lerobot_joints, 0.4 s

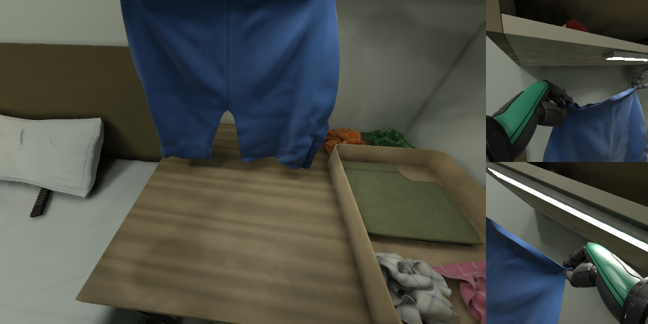R joints 108 60 -65 107 65 -48 41, 598 -151 1279, 61 34 -72, 70 21 69, 0, tips 13 49 122, 22 55 126, 3 59 128, -12 48 121, -27 50 109. L joints 77 45 -20 82 99 -61 8, 616 211 1277, 24 -79 -56, -78 18 -60, 0, tips 13 -51 120, 26 -55 125, 3 -58 126, -13 -51 122, -27 -53 110. Torso joints 221. Base. Head 0 35. Camera 154 0 1275, 72 0 -70, 0 -100 0
{"right_j1.pos": 107.8, "right_j2.pos": 59.8, "right_j3.pos": -64.9, "right_j4.pos": 107.4, "right_j5.pos": 65.3, "right_j6.pos": -48.0, "right_j7.pos": 41.4, "right_grip.pos": 0, "right_thumb_x.pos": 12.8, "right_thumb_y.pos": 48.8, "right_thumb_z.pos": 121.9, "right_index_x.pos": 22.1, "right_index_y.pos": 54.5, "right_index_z.pos": 126.0, "right_middle_x.pos": 3.4, "right_middle_y.pos": 59.2, "right_middle_z.pos": 127.7, "right_ring_x.pos": -12.3, "right_ring_y.pos": 48.3, "right_ring_z.pos": 121.2, "right_little_x.pos": -27.5, "right_little_y.pos": 50.1, "right_little_z.pos": 109.1, "left_j1.pos": 76.6, "left_j2.pos": 44.7, "left_j3.pos": -19.8, "left_j4.pos": 82.4, "left_j5.pos": 98.6, "left_j6.pos": -61.1, "left_j7.pos": 8.3, "left_grip.pos": 0, "left_thumb_x.pos": 13.3, "left_thumb_y.pos": -51.3, "left_thumb_z.pos": 119.6, "left_index_x.pos": 26.3, "left_index_y.pos": -54.8, "left_index_z.pos": 125.3, "left_middle_x.pos": 2.8, "left_middle_y.pos": -58.1, "left_middle_z.pos": 126.0, "left_ring_x.pos": -13.0, "left_ring_y.pos": -51.0, "left_ring_z.pos": 121.9, "left_little_x.pos": -27.3, "left_little_y.pos": -53.1, "left_little_z.pos": 109.5, "t1.pos": 221.4, "forward.pos": 0.0, "left.pos": 0.0, "turn_left.pos": 0.0, "pan.pos": 0.1, "tilt.pos": 35.4}

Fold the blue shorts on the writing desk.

{"right_j1.pos": 107.1, "right_j2.pos": 53.9, "right_j3.pos": -67.1, "right_j4.pos": 96.0, "right_j5.pos": 65.4, "right_j6.pos": -42.0, "right_j7.pos": 35.1, "right_grip.pos": 0, "right_thumb_x.pos": 18.1, "right_thumb_y.pos": 68.6, "right_thumb_z.pos": 112.0, "right_index_x.pos": 19.7, "right_index_y.pos": 37.6, "right_index_z.pos": 119.1, "right_middle_x.pos": 4.3, "right_middle_y.pos": 46.6, "right_middle_z.pos": 121.7, "right_ring_x.pos": -12.3, "right_ring_y.pos": 48.8, "right_ring_z.pos": 121.2, "right_little_x.pos": -27.6, "right_little_y.pos": 50.0, "right_little_z.pos": 109.1, "left_j1.pos": 83.1, "left_j2.pos": 38.0, "left_j3.pos": -23.6, "left_j4.pos": 69.6, "left_j5.pos": 94.9, "left_j6.pos": -59.9, "left_j7.pos": 4.7, "left_grip.pos": 0, "left_thumb_x.pos": 19.7, "left_thumb_y.pos": -73.9, "left_thumb_z.pos": 105.6, "left_index_x.pos": 19.4, "left_index_y.pos": -37.0, "left_index_z.pos": 116.0, "left_middle_x.pos": 4.2, "left_middle_y.pos": -46.4, "left_middle_z.pos": 120.7, "left_ring_x.pos": -12.9, "left_ring_y.pos": -50.9, "left_ring_z.pos": 121.9, "left_little_x.pos": -27.3, "left_little_y.pos": -53.0, "left_little_z.pos": 109.5, "t1.pos": 223.0, "forward.pos": 0.0, "left.pos": 0.0, "turn_left.pos": 0.0, "pan.pos": 0.1, "tilt.pos": 35.4}
